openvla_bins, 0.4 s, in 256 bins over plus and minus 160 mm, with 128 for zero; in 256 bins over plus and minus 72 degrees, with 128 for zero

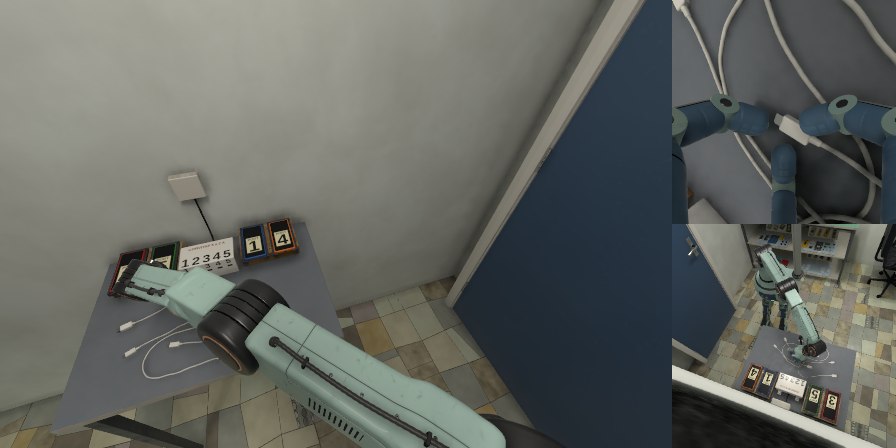R -299 250 747, 49 51 71, -82 55 18, 24, tips 0 -20 133, 17 10 133, -17 10 133. Base. Camera 713, 0 -71 -70

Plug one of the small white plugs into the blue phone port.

127 128 129 123 111 128 39 128 129 128 127 127 127 129 128 128 128 128 128
